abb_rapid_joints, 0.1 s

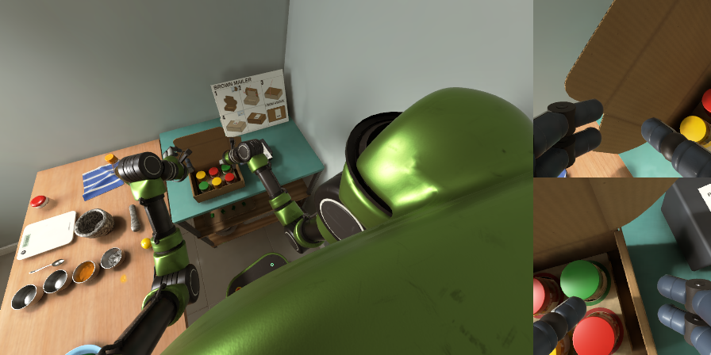R joints 2 2 111 31 -74 104, 588 -206 934, 43 -16 -89, -41 -91 -4, 51, tips 0 -35 146, 12 34 147, -12 33 146. L joints -20 18 113 23 -108 32, 620 -19 1086, 78 -31 -54, -63 -34 -70, 28, tips 0 23 145, 12 -22 146, -12 -22 146. Torso joints 665. Base. Camera 88 -39 1654, 41 -29 -87, -58 -81 0
T_ROB_R: MoveAbsJ [2.2,2.1,110.7,30.7,-74.1,104.1], vmax, fine, tool0;
T_ROB_R: g_MoveTo 51.4;
T_ROB_R: Set_thumb [0.0,-34.9,145.5];
T_ROB_R: Set_index [11.5,33.8,146.6];
T_ROB_R: Set_middle [-11.5,33.4,146.4];
T_ROB_L: MoveAbsJ [-19.6,17.6,113.4,22.8,-108.1,32.0], vmax, fine, tool0;
T_ROB_L: g_MoveTo 27.7;
T_ROB_L: Set_thumb [0.0,22.8,145.5];
T_ROB_L: Set_index [11.5,-22.0,146.4];
T_ROB_L: Set_middle [-11.5,-22.0,146.5];
Set_torso [665.3];
Set_base [0.0,0.0,0.0];

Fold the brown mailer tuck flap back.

T_ROB_R: MoveAbsJ [8.9,1.0,110.7,40.8,-75.9,87.5], vmax, fine, tool0;
T_ROB_R: g_MoveTo 51.7;
T_ROB_R: Set_thumb [0.0,-34.7,144.8];
T_ROB_R: Set_index [11.5,34.1,146.7];
T_ROB_R: Set_middle [-11.5,33.8,146.5];
T_ROB_L: MoveAbsJ [-25.5,20.7,110.2,11.2,-108.0,27.3], vmax, fine, tool0;
T_ROB_L: g_MoveTo 30.1;
T_ROB_L: Set_thumb [0.0,24.5,146.0];
T_ROB_L: Set_index [11.5,-22.8,146.8];
T_ROB_L: Set_middle [-11.5,-22.7,146.8];
